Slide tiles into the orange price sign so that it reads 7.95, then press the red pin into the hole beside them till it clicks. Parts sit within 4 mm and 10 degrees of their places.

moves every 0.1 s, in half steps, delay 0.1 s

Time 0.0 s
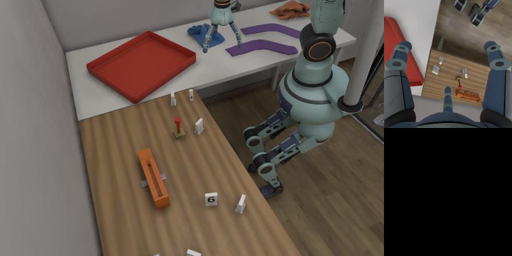C549 R522654499500600500521500402142t500418647i571541647m429541647e604562492

hold
B502502501
B506507505
B512514511
B519520516
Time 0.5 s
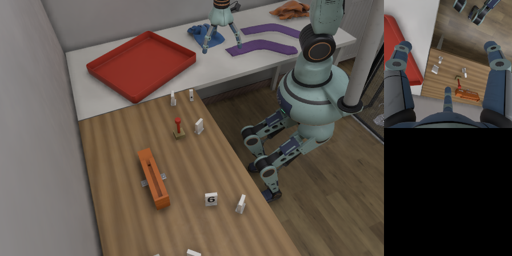C549 R521654497500600500522500402142t500418647i571541647m429541647e603562491

B524526520
B527530523
B529533525
B530535527
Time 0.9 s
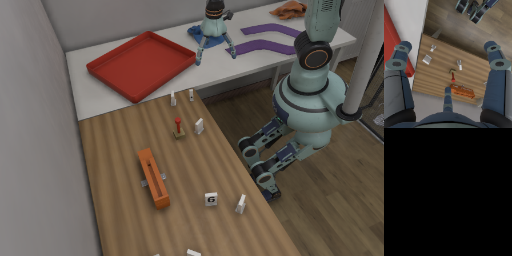C549 R513654477500600500528500404142t500418647i571541647m429541647e596562478

B530535527
B529532525
B526529522
B522524519
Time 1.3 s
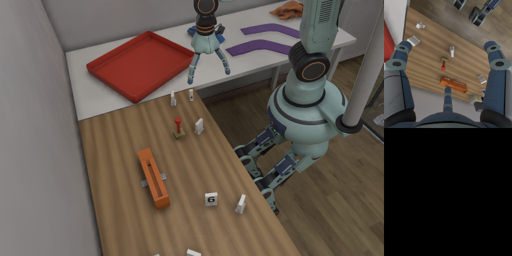C549 R504654449500600500536500407142t500418647i571541647m429541647e586562455

B517519515
B512513510
B505506505
hold
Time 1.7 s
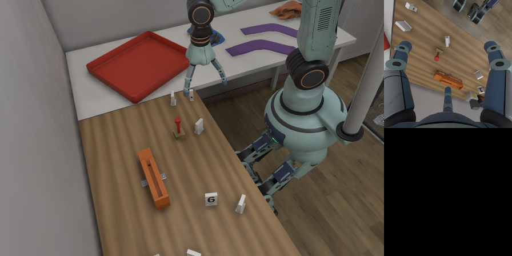C549 R502654439500600500539500408142t500418647i571541647m429541647e583562448

hold
hold
hold
hold
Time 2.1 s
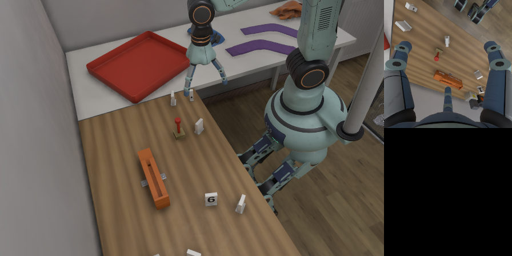C549 R502654439500600500539500408142t500418647i571541647m429541647e583562448

hold
R504506489500498500500t500502500i498499500m502499500
R510512474500494500500t500512500i490494500m510494500
R519522449500488500500i490494500m510494500
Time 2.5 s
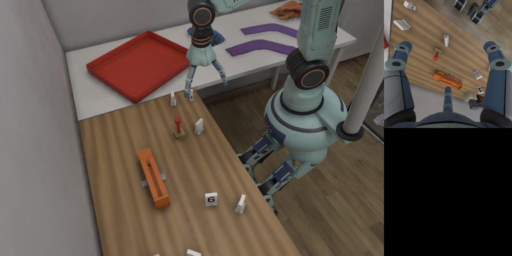C549 R503655437500600500540500409142t500420647i569540647m431540647e583562448

R527532429500482500500t500510499i491495499m509495499
R531540411500478500500t500507499i491495499m509495499
R536546400498476499500t500505500i490495500m510495500
R537548396498474499500t500505500i489494500m511494500
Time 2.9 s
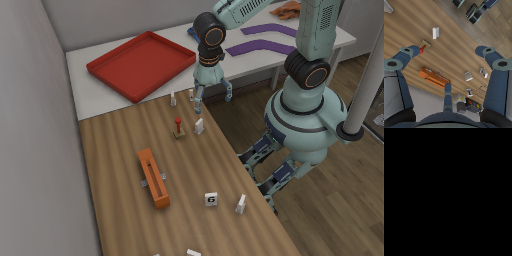C549 R509662421500600501553501415113t500434646i555532646m445532646e583562448

R539548397498474499500t500506500i489494500m511494500
R539548395498474499500t500508500i490494500m510494500
R538548394498474499500t500509500i490494500m510494500
R537548396498474499500t500509500i490494500m510494500
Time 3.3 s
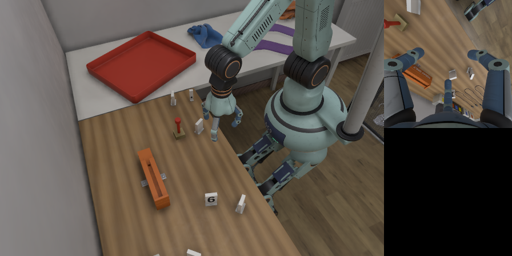C549 R517673398500600501569501427088t500442646i543525647m457525647e576563444

R537546396498474499500t500509500i490494500m510494500
R537548396498474499500t500508500i490494500m510494500
R537548396498476499500t500512500i490494500m510494500
R536546400498476499500t500512500i490494500m510494500
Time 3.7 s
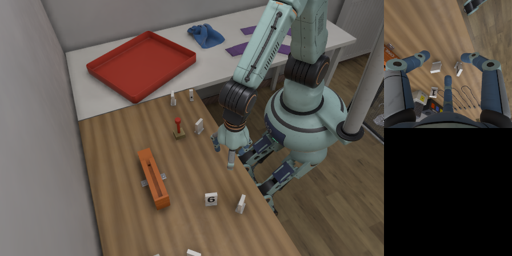C549 R526683376500600501582501442062t500454646i531518647m469518647e568567433

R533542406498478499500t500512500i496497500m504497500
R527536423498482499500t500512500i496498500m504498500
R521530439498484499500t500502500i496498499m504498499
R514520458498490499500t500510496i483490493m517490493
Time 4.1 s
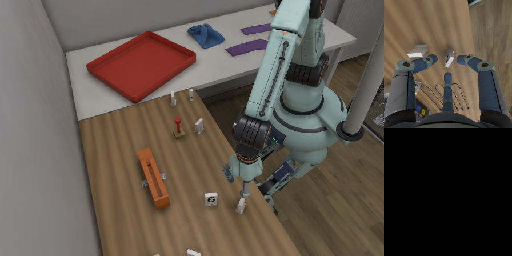C549 R533692357500600501589500455041t500469647i523514647m476514647e564574418

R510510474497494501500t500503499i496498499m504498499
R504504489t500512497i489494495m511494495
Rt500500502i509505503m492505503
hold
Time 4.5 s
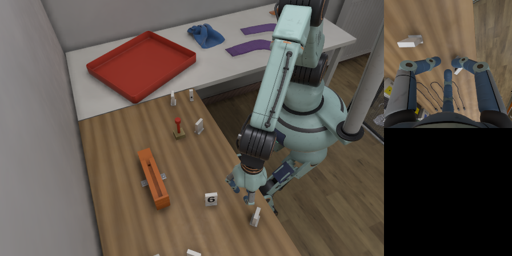C549 R534694352500600500591501459020t500478644i513508643m487508643e563577414

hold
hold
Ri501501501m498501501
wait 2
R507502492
